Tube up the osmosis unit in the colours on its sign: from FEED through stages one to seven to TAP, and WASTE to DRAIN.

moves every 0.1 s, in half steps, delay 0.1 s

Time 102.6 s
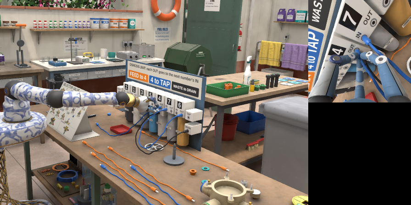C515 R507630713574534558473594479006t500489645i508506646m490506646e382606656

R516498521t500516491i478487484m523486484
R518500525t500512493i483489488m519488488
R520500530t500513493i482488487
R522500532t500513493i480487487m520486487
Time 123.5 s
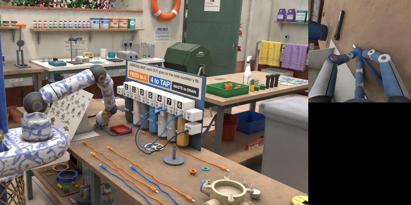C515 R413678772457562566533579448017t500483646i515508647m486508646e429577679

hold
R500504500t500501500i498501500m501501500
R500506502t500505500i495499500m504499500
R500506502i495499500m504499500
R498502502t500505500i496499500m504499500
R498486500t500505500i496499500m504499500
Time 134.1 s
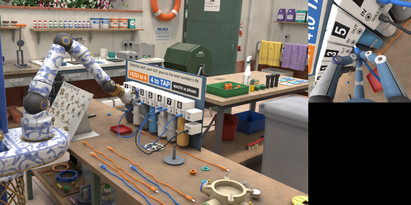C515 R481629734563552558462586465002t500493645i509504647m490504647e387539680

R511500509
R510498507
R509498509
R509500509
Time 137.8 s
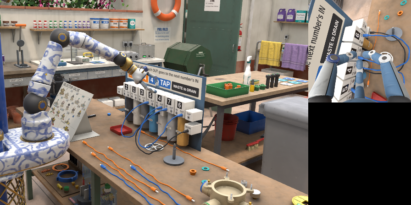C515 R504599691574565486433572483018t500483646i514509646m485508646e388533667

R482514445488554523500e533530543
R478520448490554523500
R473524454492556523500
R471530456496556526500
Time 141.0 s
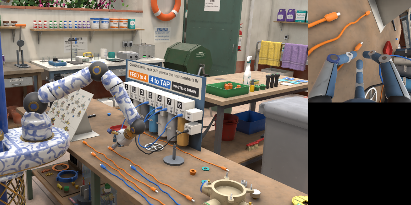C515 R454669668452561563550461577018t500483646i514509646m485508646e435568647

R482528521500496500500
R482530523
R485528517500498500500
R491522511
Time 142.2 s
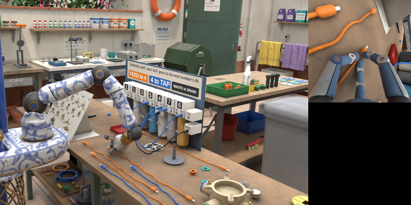C515 R449678673450561562549461578007t500492646i511507648m491508647e438573650

Rt500499500i496498498m502496498
R500506504t500503499i492495496m506493496
R500492504t500504498i490495496m507492495
R500472504
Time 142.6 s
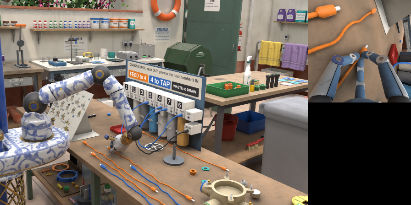C515 R449678673450561562549461578005t500492646i511506647m492508647e437573650

R500446502
R498432500
R498430500
R500434500t500503499i498498499m505494497
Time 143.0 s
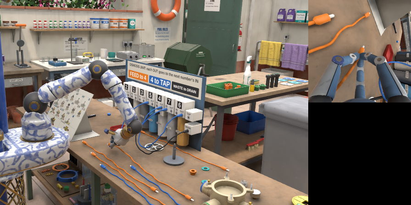C515 R449667673451561562549461578001t500492646i506504645m492507647e432563650

R500446500
R500458500i497498498e484478505
R500478500m506494496
Rt500504498
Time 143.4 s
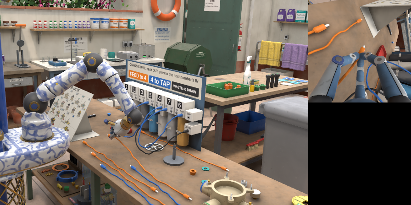C515 R449657673451561562549461578002t500491646i506504646m492507648e428557651

R500500500
hold
hold
hold
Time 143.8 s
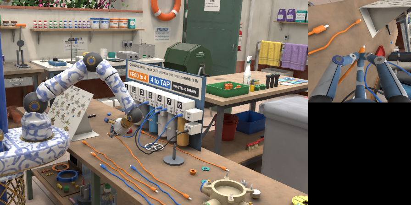C515 R449656673450561562549461578002t500491646i506504645m492507648e428557651

R499490516504502502500
R496480534506506504500
R492470552508512505500
R491462568508516505500
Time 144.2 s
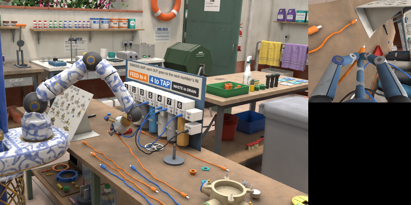C515 R449653680452558566553459574002t500491646i506504645m492507648e426555652

R488452585506522502500
R487442599502526500500
R484436607498530500500m507494496
R484434609496534498500t500505497i495497497m508493495
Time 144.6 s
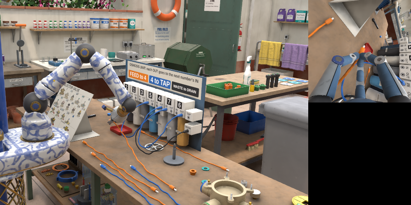C515 R446641700464557574566459563002t500491646i506504645m492507648e415545656

R486434607494540498500
R486432603494544498500
R485432597494546498500
R485432591494548498500
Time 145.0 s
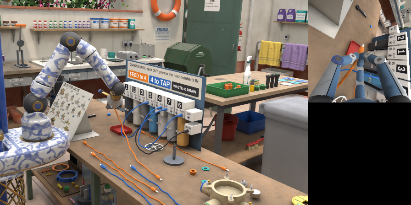C515 R444628722488561579581460543001t500491646i506503645m492507647e395532657

R486434587496550500500
R488436583498552500500t500501500i499500500m504496498
R488440579500552498500t500504498i495497498m508493495
R486444575502552498500
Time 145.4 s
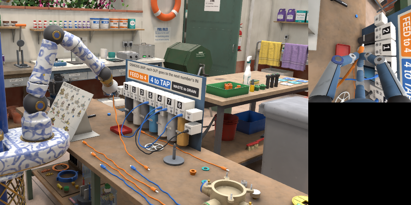C515 R442614740517563576591461512002t500491647i506503645m492507648e379526653

R485452571504550498500t500506497i495497497
R485458565504546498500
R486468553502538498500
R489476545502530496500
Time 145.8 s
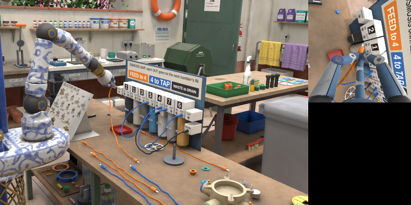C515 R439606753541561568590461481001t500491646i505503645m492506648e373526654

R489480545502528496500
R486484551504530496500t500505498i496498498
R479492565504534494500t500504498i497498498m507494495
R470504578506534494500m507494496
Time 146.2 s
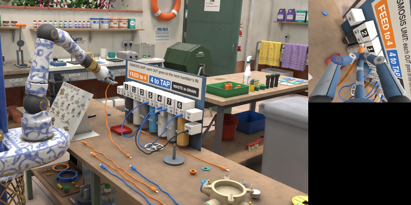C515 R436604764557558558582459461001t500491646i505503645m492507648e373528662

R461528589507532492500t500505498i496498498m508493495
R457550593507526490500e492552612
R459568591507518490500
R466576584507510492500
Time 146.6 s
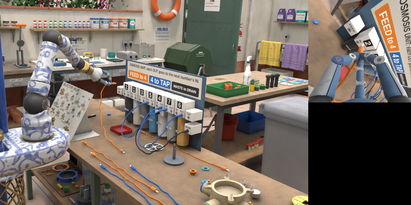C515 R428613783570553548571457444001t500491647i505503645m492507648e372538684

R481572569504504494500i495497497
R494564556502498494500t500506497
R507548539
R512532527502498498500
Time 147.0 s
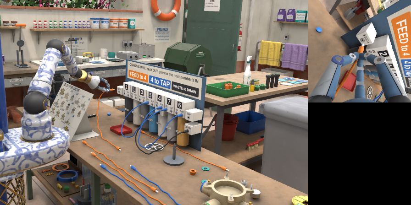C515 R426626795573549548568456442001t500491646i505503645m492507648e372549698

R511516515m509493495
Rt500505498i496498498m508494495
R502500498t500504498i497499499m507494496
hold
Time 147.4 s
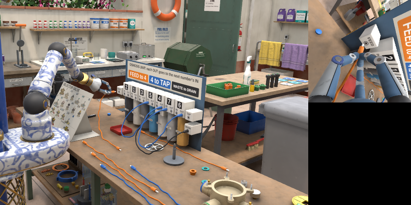C515 R427628797573549549568456442001t500491647i505503645m492507648e372552700

hold
Ri497498498
hold
hold
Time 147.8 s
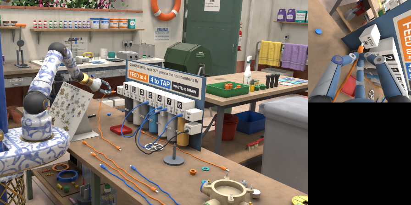C515 R427628797573549549568456442002t500491647i505503645m492506648e372551700

R504500502500506500500
R510502505498514500500
R512504507498518500500
R512502505500516500500
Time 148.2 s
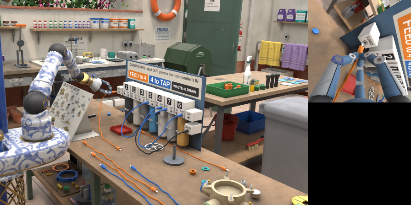C515 R429629798576549542563455437002t500490647i505503645m492506648e373555702

R512502505502512498500
R512502507502506496500
R509502509502502496500
R510500507502500496500
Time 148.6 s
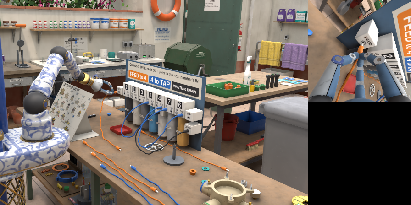C515 R432629799579547538559455433002t500490647i505503645m492506648e373558705

R510500507
R510498507
R512498507
R515498509t500506498i496498498m509493495
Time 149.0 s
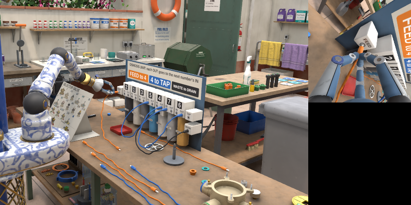C515 R433629800580546539559455433001t500491646i505503645m492506648e373559706

R519500509t500506497
R521500510
R521500510
R525500510i495497497
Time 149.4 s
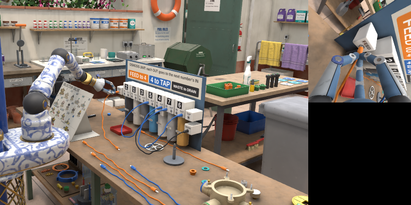C515 R435629801580546539559455433001t500491646i505503645m491505648e375561707

R529500512
R531500514i496497498
R529502512
hold
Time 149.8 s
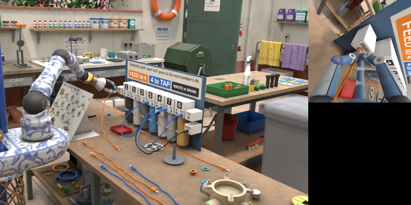C515 R438628804579546539559455433001t500490646i505502645m494507647e376562707

Rt500508497i494498497m508491494
Ri493497496m509491494
Rt500509496i492497495m510490493
R504508494t500510495i491496494m510490492
R497508490i491496495
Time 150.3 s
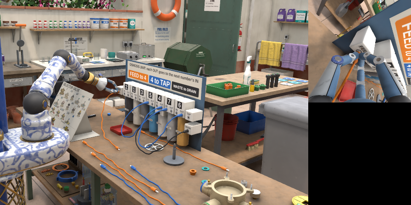C515 R438628804579546540559456433000t500490647i505502645m495507647e376562707

R487508485
R479508480
R483508485
hold
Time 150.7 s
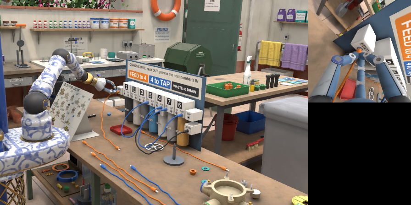C515 R435629801580546539559455433000t500491646i505501645m496507646e374560706

R500502498500500500500t500506498i495500498m505493497
Rt500502501i499502502m497498501
Rt500504500i497501501
Rt500502500i500501501
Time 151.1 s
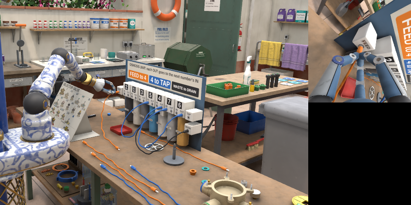C515 R434629801580546539559455433000t500491647i506503647m493505647e374560706

R502502500500496502500t500493499i506504500m494502499
R504502500498490502500t500486498i511506499m488505498
R504502500498486502500t500485498m487505499
R504500500500484502500t500493500m491504500
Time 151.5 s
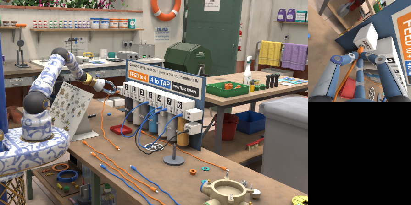C515 R435629801578547543562455436016t500482646i512507646m486508646e375558705

R502502500500482502500t500500501m499501501
R502504500498482502500
R502506498498486502500t500502500
R500510496500490502500
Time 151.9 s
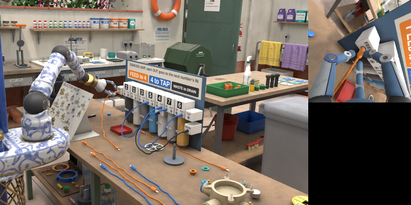C515 R435630801571548551570455444024t500480647i517510646m482510646e377555702

R496506498500492502500
R496502498
hold
hold
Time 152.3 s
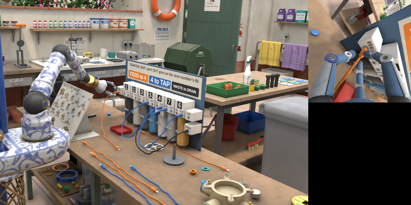C515 R434631801568549554573456448024t500480646i517510646m483510646e377554701

R502500502500502500500m501500500
R502498504t500504500i496498500m504498500
hold
Rt500504500i496498500m504497500
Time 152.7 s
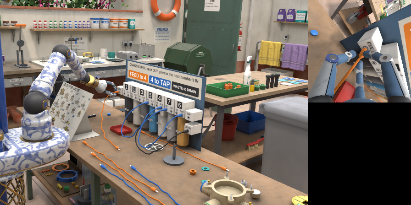C515 R435631802569549554572456447018t500483646i515509647m485509647e377555702

R502500500t500504500i501500500m504497500
Rt500504500i501500500m504498500
R502498500t500504500m505498500
R502496502t500504500m505498500
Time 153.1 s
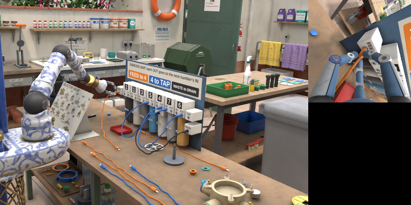C515 R435631802569549554572456447012t500488646i515508647m489506647e377555702

R502496502t500504500m500500499
R504496502t500501500i499500500m503499499
R510498503t500508496i488494495m513493493
R514500505t500515491i479488488m523487486
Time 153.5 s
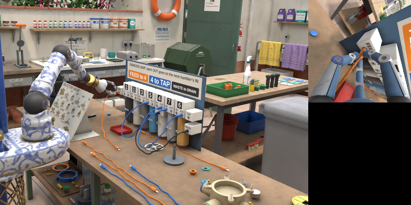C515 R435630802569549554573456447009t500490647i514508646m489505647e377555702

R516500507t500521487i474485482m528484479
R520500507m528485479
R523502510
R527502510
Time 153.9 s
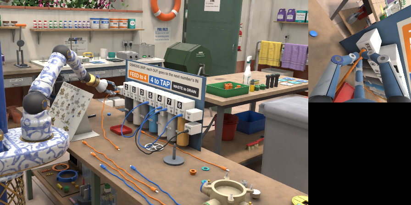C515 R436630802568549554573456447007t500491646i512507646m489504646e378555702

R531502512
R533504514
R537504515
R535504513
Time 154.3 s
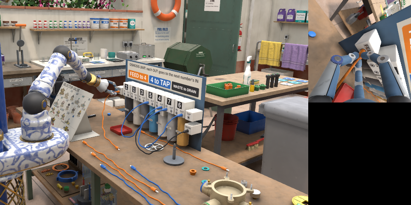C515 R437630803568549554573456448007t500489646i510506645m488502646e379556702

hold
hold
hold
R535506515
R533504512
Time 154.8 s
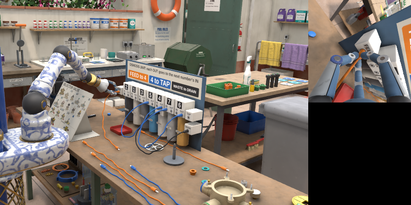C515 R437630803568549555573456448007t500489646i510506644m488502646e379556702

R518504505
R504504500t500521487i478488485m529487480e488498501
R496502498t500515491i484491489m522491486
R494500496t500503497i494497497m508499495
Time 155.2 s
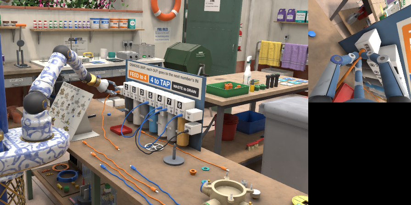C515 R437630803569548554573456447007t500489646i511506645m489503647e377555702

R492494493t500495500i503502501m498505500
R491484489t500494501i504503502m496506500
R493470483t500494501m495506500
R504462472t500497501m497503501
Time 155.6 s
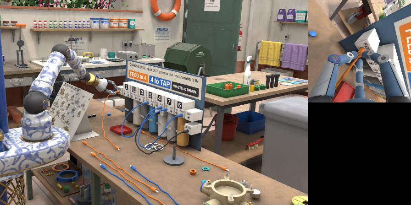C515 R435627801569548554572456447017t500483647i514508647m486508646e376552700

R525454456500502502500m499501500
R547450439
R566450423498500502500t500501500i500500499m500499500
R579452412498500504500
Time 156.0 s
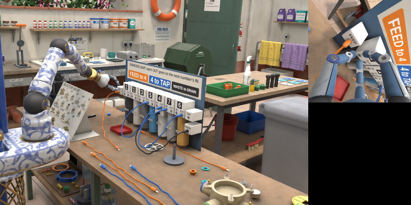C515 R444617789569549554573456447019t500482647i515509647m485509646e378543689

R585458404498500504500
R587462402
R588468400498500504500
R586474398
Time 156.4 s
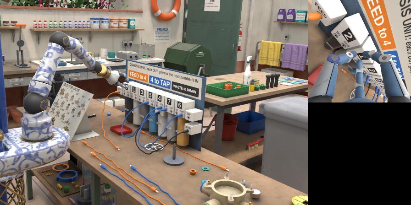C515 R462609768567551553574458448019t500483647i515509646m485508647e382535676

R582478394498500504500
R578482391496502504500
R572488391
R568494395498500502500
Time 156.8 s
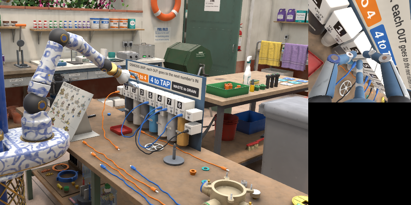C515 R478605746566554552575458448019t500483647i515509646m485508647e386531663

R560500396498500502500
R552502398498500502500
R544506397498500502500
R540512395
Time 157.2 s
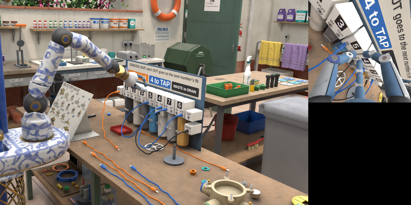C515 R489605724566555551575458449019t500483647i515509646m485508647e394530647

R532518392500502502500
R524520387500504502500
R513528383500510502500
R499538382500522502500
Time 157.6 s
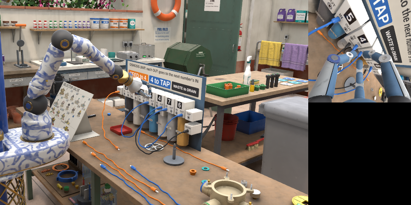C515 R494610701567556549574459447019t500483647i515509646m485508647e397532628

R486544391498536502500
R475548404498546502500e469484514
R468550419500552504500e474486532
R463550431500558504500e485490543
